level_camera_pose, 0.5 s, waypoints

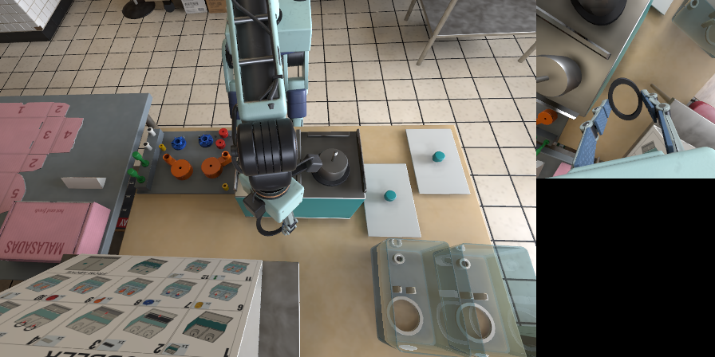R -28 551 160, -2 100 -2, 70 0 -71, 67. Base. Camera 780, -7 91 41, 100 7 0
R493638290498600498570500429067 B500500500

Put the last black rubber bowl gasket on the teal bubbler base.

R490615309500600505593502464066
